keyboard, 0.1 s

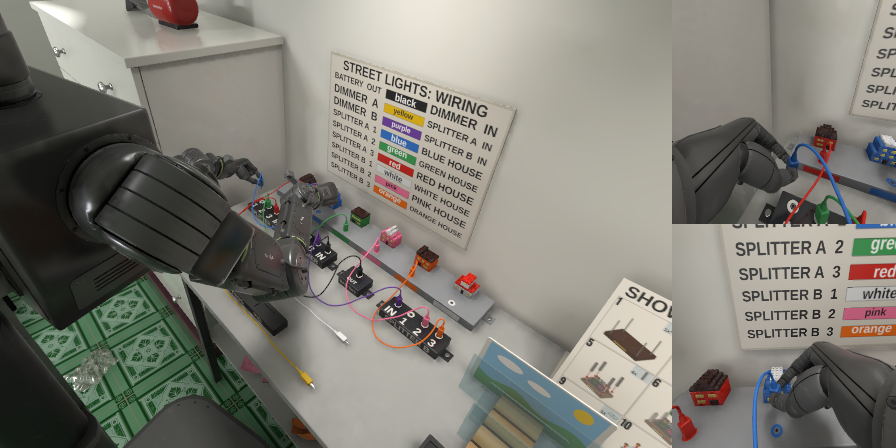R -14 610 916, -15 69 71, 90 -19 38, 2, tips 13 28 104, 13 48 105, 6 37 53, -9 36 47, -18 35 43. L -209 603 968, 69 72 3, -9 13 -99, 1, tips 13 -30 104, 13 -49 106, 5 -38 53, -9 -35 47, -18 -35 42. Base. Camera 701, 3 62 79, 100 -5 0

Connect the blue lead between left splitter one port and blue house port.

R> f4 k1 e1 j2 x2 L> f5 k1 q1 l1 x1 thumb 0 1 0 index 1 1 0
